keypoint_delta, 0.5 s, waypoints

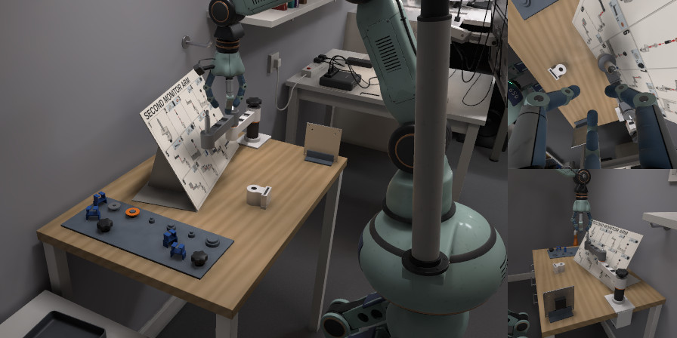R -51 493 1259, 0 100 2, -19 -2 98, 44, tips 0 -30 147, 26 15 147, -26 15 146. Base. Camera 1529, 2 48 88, 100 -5 0

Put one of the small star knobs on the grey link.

R490539411536500525464501468t500500500i499499500m500500500
